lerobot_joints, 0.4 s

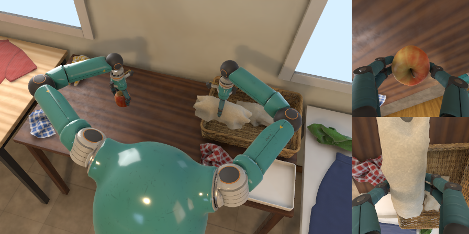R joints 93 52 -69 91 91 -92 58, 511 -143 961, 0 0 -100, 100 2 0, 63, tips 0 -48 145, 12 31 147, -12 32 147. L joints 76 80 -64 107 -88 84 -78, 449 321 926, 0 -1 -100, -53 -85 1, 66, tips 0 43 145, 12 -40 147, -12 -39 146. Torso joints 467. Base. Camera -362 -167 2050, 56 15 -81, 28 -96 2
{"right_j1.pos": 92.8, "right_j2.pos": 51.7, "right_j3.pos": -68.9, "right_j4.pos": 91.1, "right_j5.pos": 91.3, "right_j6.pos": -91.7, "right_j7.pos": 58.1, "right_grip.pos": 50, "right_thumb_x.pos": 0.0, "right_thumb_y.pos": -48.4, "right_thumb_z.pos": 145.3, "right_index_x.pos": 11.5, "right_index_y.pos": 31.4, "right_index_z.pos": 146.7, "right_middle_x.pos": -11.5, "right_middle_y.pos": 32.0, "right_middle_z.pos": 147.0, "left_j1.pos": 76.4, "left_j2.pos": 80.3, "left_j3.pos": -64.4, "left_j4.pos": 107.3, "left_j5.pos": -87.8, "left_j6.pos": 83.8, "left_j7.pos": -77.7, "left_grip.pos": 52, "left_thumb_x.pos": 0.0, "left_thumb_y.pos": 43.3, "left_thumb_z.pos": 145.1, "left_index_x.pos": 11.5, "left_index_y.pos": -40.2, "left_index_z.pos": 146.5, "left_middle_x.pos": -11.5, "left_middle_y.pos": -38.9, "left_middle_z.pos": 146.5, "t1.pos": 466.7, "forward.pos": 0.0, "left.pos": 0.0, "turn_left.pos": 0.0}

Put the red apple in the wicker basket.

{"right_j1.pos": 91.3, "right_j2.pos": 58.7, "right_j3.pos": -69.4, "right_j4.pos": 84.3, "right_j5.pos": 92.2, "right_j6.pos": -90.8, "right_j7.pos": 44.3, "right_grip.pos": 38, "right_thumb_x.pos": 0.0, "right_thumb_y.pos": -40.0, "right_thumb_z.pos": 145.2, "right_index_x.pos": 11.5, "right_index_y.pos": 25.9, "right_index_z.pos": 146.0, "right_middle_x.pos": -11.5, "right_middle_y.pos": 25.3, "right_middle_z.pos": 145.9, "left_j1.pos": 76.5, "left_j2.pos": 80.4, "left_j3.pos": -64.3, "left_j4.pos": 107.4, "left_j5.pos": -87.7, "left_j6.pos": 83.9, "left_j7.pos": -77.6, "left_grip.pos": 40, "left_thumb_x.pos": 0.0, "left_thumb_y.pos": 33.5, "left_thumb_z.pos": 144.2, "left_index_x.pos": 11.5, "left_index_y.pos": -33.9, "left_index_z.pos": 146.1, "left_middle_x.pos": -11.5, "left_middle_y.pos": -29.6, "left_middle_z.pos": 145.4, "t1.pos": 466.3, "forward.pos": 0.0, "left.pos": -0.1, "turn_left.pos": 0.0}
